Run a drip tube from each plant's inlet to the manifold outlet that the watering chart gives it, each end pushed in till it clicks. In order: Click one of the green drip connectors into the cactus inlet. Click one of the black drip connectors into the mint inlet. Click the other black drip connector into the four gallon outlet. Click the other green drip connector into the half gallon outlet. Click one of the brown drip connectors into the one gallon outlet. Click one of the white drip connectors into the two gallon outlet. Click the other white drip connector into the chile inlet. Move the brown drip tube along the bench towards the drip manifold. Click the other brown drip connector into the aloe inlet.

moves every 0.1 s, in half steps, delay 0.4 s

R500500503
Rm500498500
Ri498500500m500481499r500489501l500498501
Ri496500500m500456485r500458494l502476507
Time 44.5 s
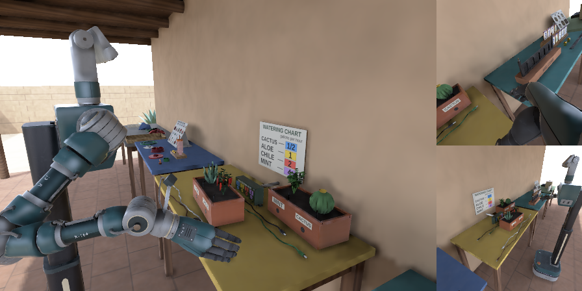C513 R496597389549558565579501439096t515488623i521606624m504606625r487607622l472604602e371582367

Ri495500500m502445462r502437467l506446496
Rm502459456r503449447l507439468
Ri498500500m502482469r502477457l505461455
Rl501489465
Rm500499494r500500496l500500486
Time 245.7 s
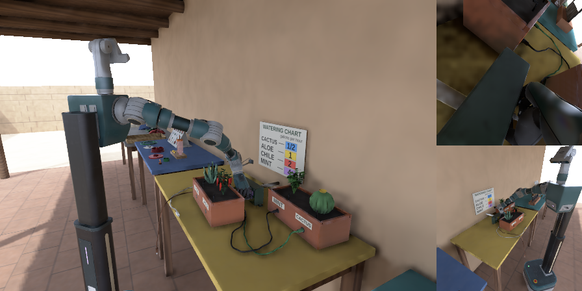C513 R531650562495598520539520410001t517535606i519557608m506545563r490543556l478542551e488548517

R508500501511498484500
R508502504511510484500
R509502506505518494500
R508500504499518506500
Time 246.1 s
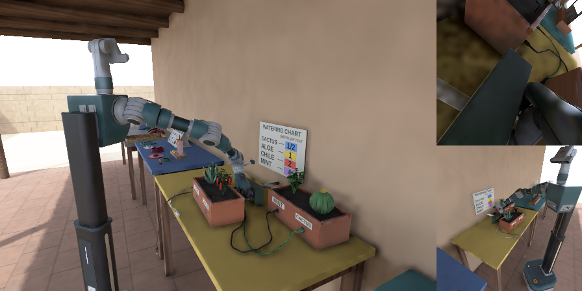C513 R532650562491598517540520410001t516535606i518557608m506545563r490543556l478542551e488549520

R505498504495506514500
R506498501495494514500
R506498501499490506500
R506498501503492498500
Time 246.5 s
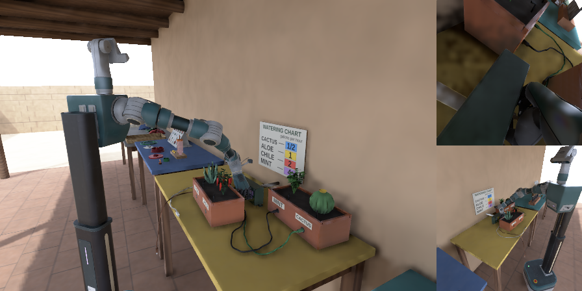C513 R533650562501597522538520410001t516535606i518557608m506545563r490543556l478542551e488548517

hold
hold
hold
R502500499503498500500e503494500
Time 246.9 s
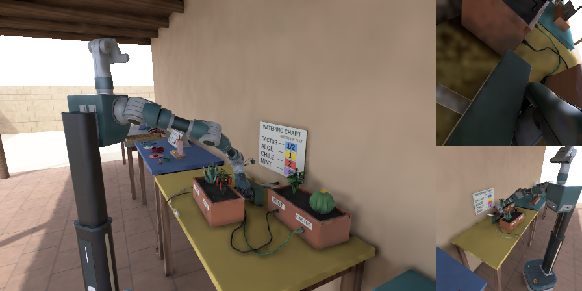C513 R533650562494598519536520409001t516535606i518557608m506545563r490543556l478542551e488549520

R498500497503496500500
R494500495501494502500
R491500494501494502500
hold
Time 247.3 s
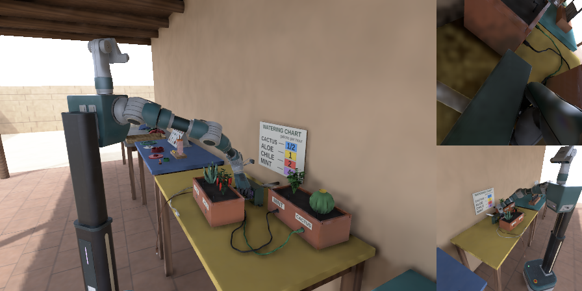C513 R533650562495598520538520410001t516535606i518557608m506545563r490543556l478542551e488549519

R492500496
hold
hold
Rt502510495i502491495
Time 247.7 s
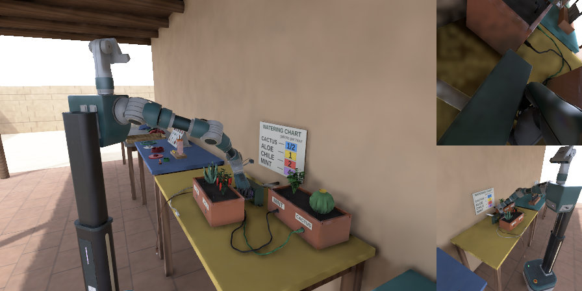C513 R532649562495598520540520411001t518534606i519556608m506545563r490543556l478542551e489547518

R493500498500500500500t499500500i500499500
R496500498t500499500i500501500
R496500498t499498500
R496500498i500502499
R496498498t500498500
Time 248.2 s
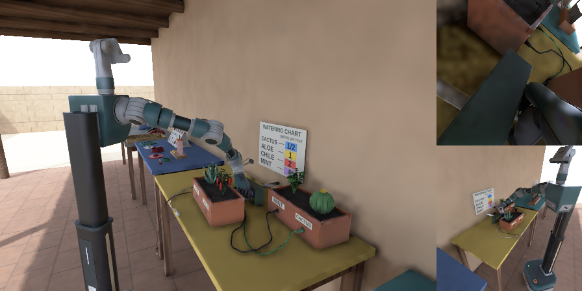C513 R532649562494598520541521411002t518534606i519557608m506545563r490543556l478542551e489547518

R496484498t500498500i500502500
R495466496t500497500i499503500
R494452499t499493500i498510500m500499505r500499502l500499501
R490452500500502497500i499509500m500498507r500498506l501497503
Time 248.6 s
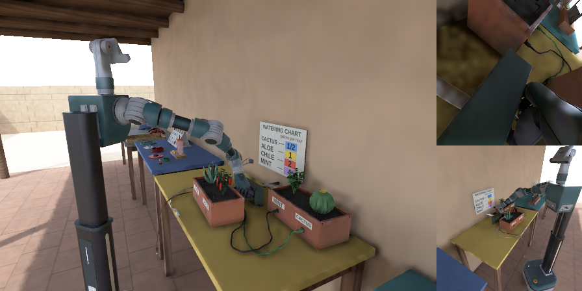C513 R532649562495598520541520411005t518532607i518558608m506545563r489543556l478542551e489547518

R481456502501504492500t499497500m500498508r500498504l500499504
R472462506502506486500m500500506r500499507l501499503
R472472506502508486500m500501504r500499505l500500502
R478480504502506489500r500499505l501499505
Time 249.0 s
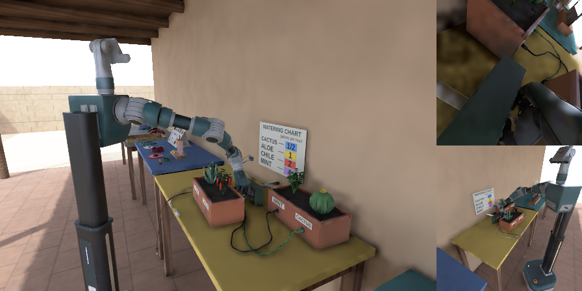C513 R532644562494598520541520411011t518528606i518563608m506544564r490543556l478542551e490544515

R486490501501504494500m500500502r500500502
Rl501499503
hold
hold
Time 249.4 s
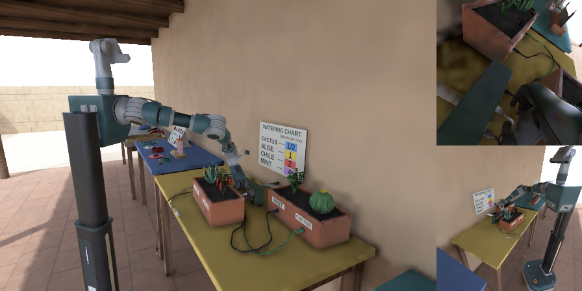C513 R528636563503598521539518410017t517525606i517569608m506543573r490541564l478540555e492539511

R494474502502504496500
R490446507503510490500
R486416511504514485500
R482400513501518482500
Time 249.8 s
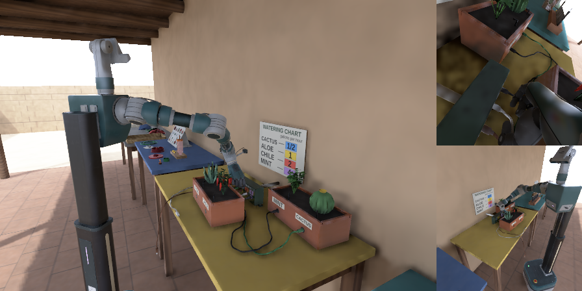C513 R527635563506598521538517409017t517525606i517569608m506543574r490540566l479539559e492539510

R484390515503520480500
R483388518502520479500
R481388514502522479500
R471392512502524479500
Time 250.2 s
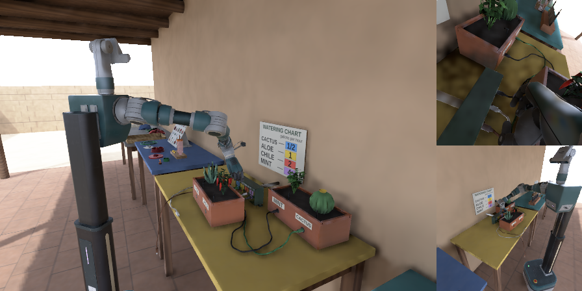C513 R526623565515596522532516407017t517525606i517569608m506543574r490540566l479539559e493536508

R452406503500528480500e502478516
R434424495497534482500
R416454485495538486500e500482527
R404482475496538491500e500470527
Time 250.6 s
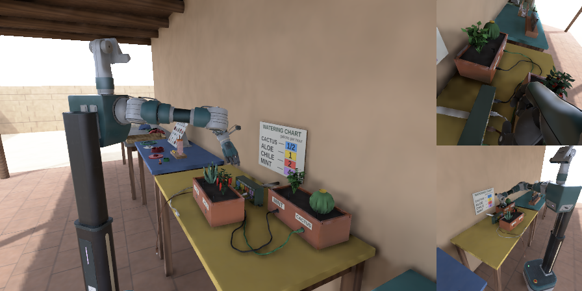C513 R523599568533592520520514403017t517525606i517569608m506543574r490540566l479539559e494530506

R395506467496538495500e500468527
R391520462496538498500e499482526
R392526459496538501500e499490526
R392528459496538501500e499490528
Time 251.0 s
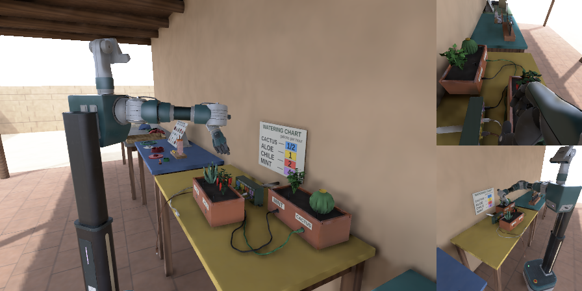C513 R510586566547588509498512401017t517525606i517569608m506543574r490540566l479539559e494526509

R392528459496540501500e498496527
R390528460495538504500
R391528462495538504500
R393530461497538502500
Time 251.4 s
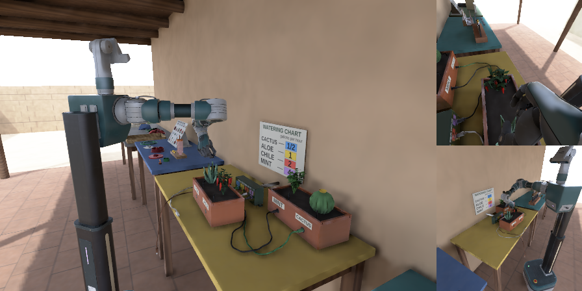C513 R489589558551586495473510404017t517525606i517569608m506543574r490540566l479539559e494521514

R392530459497538502500
R393530461497538502500
R398540461497536502500
R408554461498532504500
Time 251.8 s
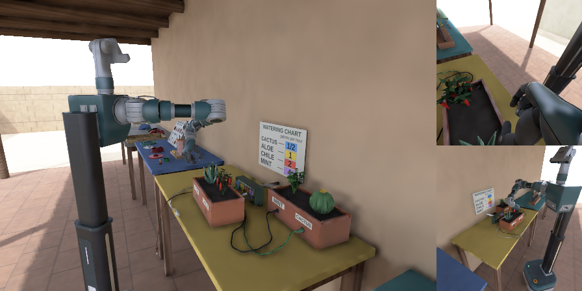C513 R467595550547586480449508414017t517525606i517569608m506543574r490540566l479539559e493522519

R427576462499526508500
R450594467503518510500
R475608474506508511500
R494610479506500511500
